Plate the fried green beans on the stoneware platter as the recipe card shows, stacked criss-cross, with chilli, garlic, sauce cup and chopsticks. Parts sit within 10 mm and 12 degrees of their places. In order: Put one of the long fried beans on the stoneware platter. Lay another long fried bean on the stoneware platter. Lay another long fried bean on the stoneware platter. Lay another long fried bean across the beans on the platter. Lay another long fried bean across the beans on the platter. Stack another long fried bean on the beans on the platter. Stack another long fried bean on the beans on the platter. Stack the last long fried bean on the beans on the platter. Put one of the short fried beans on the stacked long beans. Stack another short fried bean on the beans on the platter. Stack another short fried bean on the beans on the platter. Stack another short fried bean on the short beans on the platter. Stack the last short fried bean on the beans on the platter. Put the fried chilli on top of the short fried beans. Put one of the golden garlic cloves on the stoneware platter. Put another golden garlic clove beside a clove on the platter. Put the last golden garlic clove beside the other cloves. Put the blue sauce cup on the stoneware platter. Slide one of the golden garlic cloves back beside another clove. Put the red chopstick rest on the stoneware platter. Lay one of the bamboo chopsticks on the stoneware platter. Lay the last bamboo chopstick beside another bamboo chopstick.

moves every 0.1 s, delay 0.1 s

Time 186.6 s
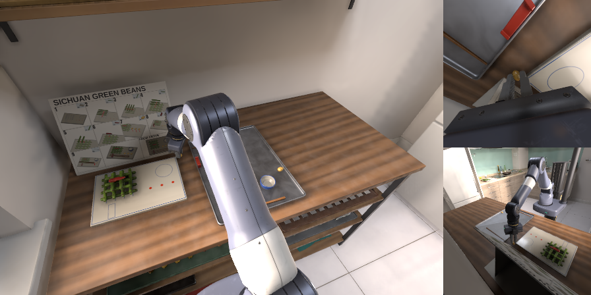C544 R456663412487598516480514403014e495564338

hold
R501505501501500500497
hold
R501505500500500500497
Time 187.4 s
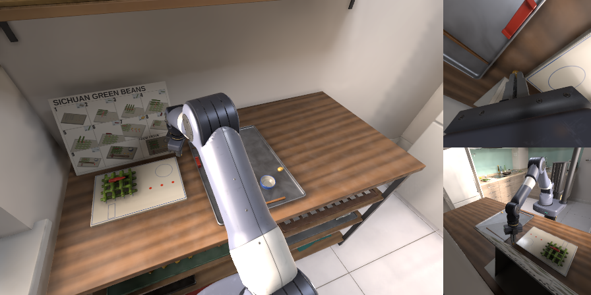C544 R456663413487598517480515403000e495563337

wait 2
R501502500
R502497499499500500525
R503489497
R503481496
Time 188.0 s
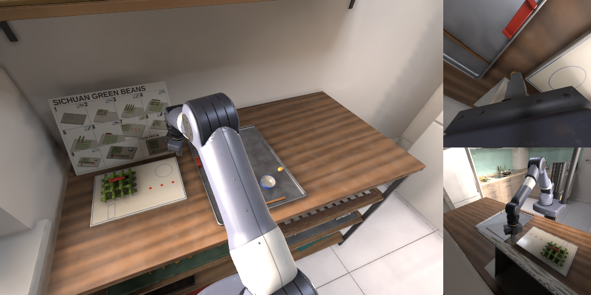C544 R456663412488598517480514403001e495563337

R503479496
R503483497
R502490498
hold
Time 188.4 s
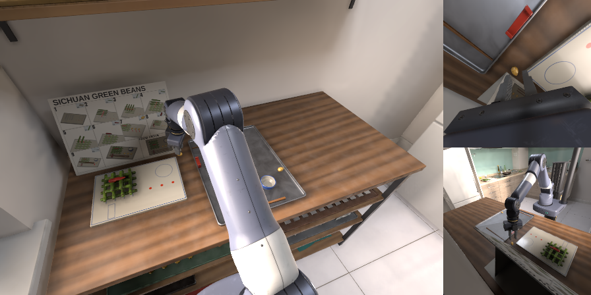C544 R457655411488598517480514403025e497559334

hold
R501499499
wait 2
R504500502500495505500
R506502504499491509500
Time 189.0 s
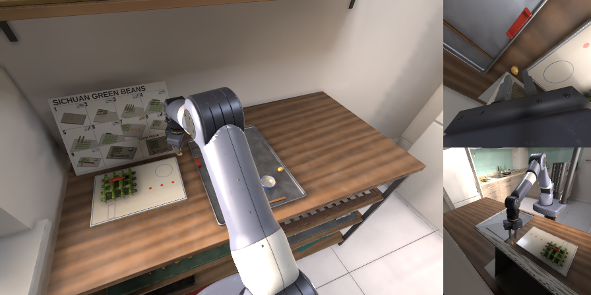C544 R457654411487598517481514403025e497559334

R507502504499490510500
R505502503499491509500
R504501502499495505500
R502500500499498502500
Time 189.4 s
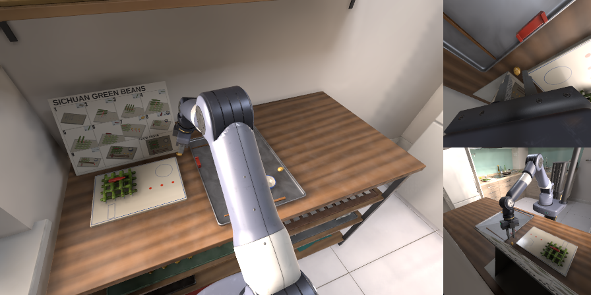C544 R460656413472595512493511401025e502559336

hold
hold
hold
R499503500499499496500
R497508501498498492500
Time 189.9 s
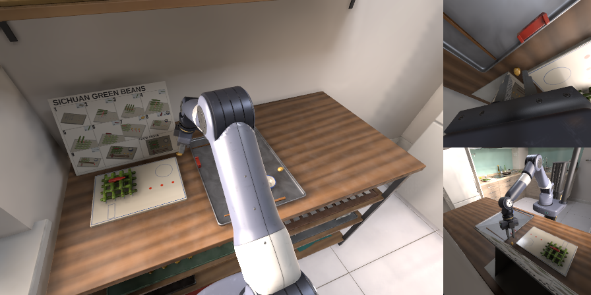C544 R460656413471595512494510401025e503560337

R495510501498497491500
R496510501498497491500
R497511500499498494500
R498513500
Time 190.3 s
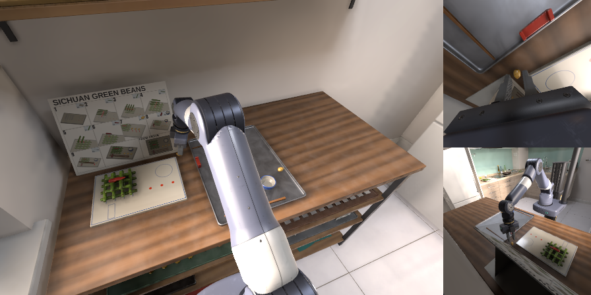C544 R458660414483598507499507400025e498566340

R499511500
R499507500
hold
hold
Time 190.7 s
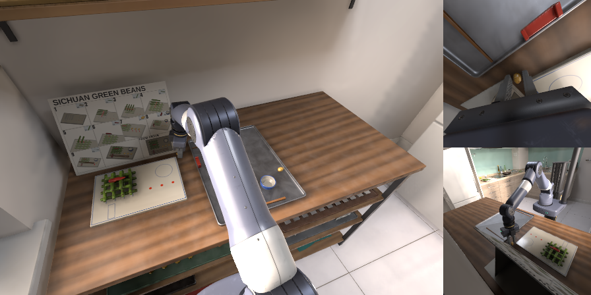C544 R457665414485599507499507400025e496569341

R501500499500500500494
hold
R501500499500500500494
R501499499500500500494
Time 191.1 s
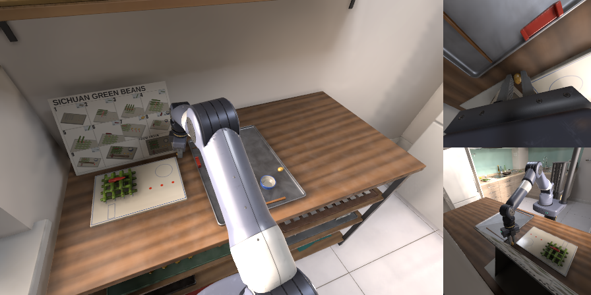C544 R457665414485599507499507400019e496569341

hold
R501499500500500500494
hold
hold
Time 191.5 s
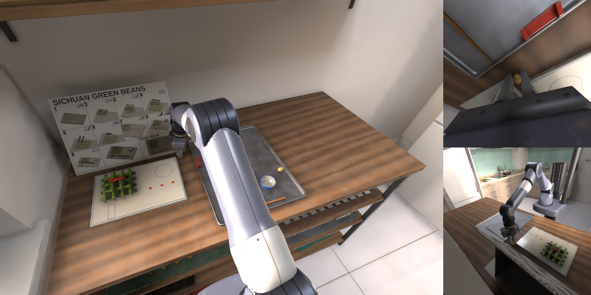C544 R457665414485599507499507400018e496569341

hold
R502488498
R503477497500501501500
R502476495500506501500
R499481492500511500500
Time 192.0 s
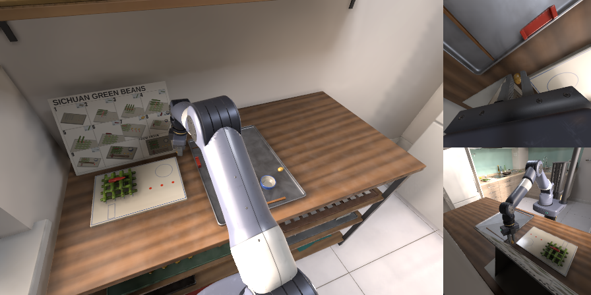C544 R457660414484599507499507400018e497566340

R494485487500515500500
R492488483500517500500
R492490481500517500500
R491492479500517500500
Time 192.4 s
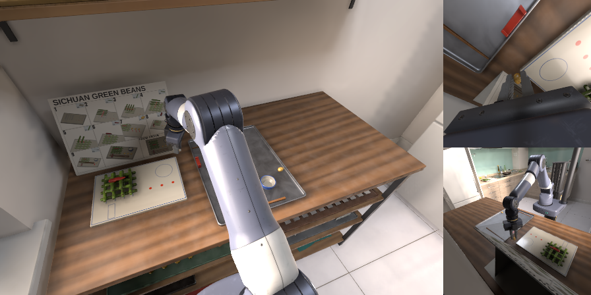C544 R455654409486598510478507403018e497560334

R491494479500518500500
R490496478500518500500
R491497479500518500500
R491498479500518500500
